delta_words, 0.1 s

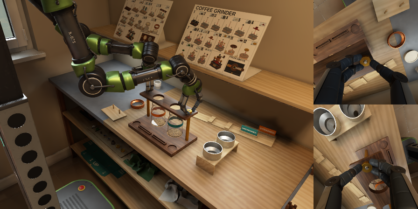R 157 602 943, 0 100 0, -92 0 -39, 16, tips 0 -16 144, 12 17 146, -12 18 146. L -41 602 1157, 0 100 0, -20 0 98, 14, tips 0 17 144, 12 -17 146, -12 -11 145. Base. Camera 1623, 0 52 85, 100 0 0

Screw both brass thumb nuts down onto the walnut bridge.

R left 1 up 1 ccw 1 close 14t500502499i500498500m500498500 L left 1 up 1 near 1 tipaway 0 close 14t500481491i500522490m500511495 B500500500
